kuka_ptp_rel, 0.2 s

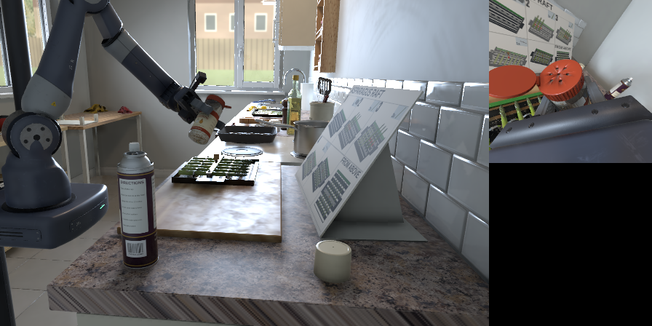R joints -44 29 103 -82 81 87, 485 111 179, 69 -69 -21, -40 -61 69, 53. Torso joints 496. Base. Camera 653 -812 285, -9 97 -23, 100 10 1

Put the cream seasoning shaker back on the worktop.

PTP_REL {A1 3.29, A2 -0.25, A3 0.47, A4 0.26, A5 -0.75, A6 2.72}
GRIP(46.1)
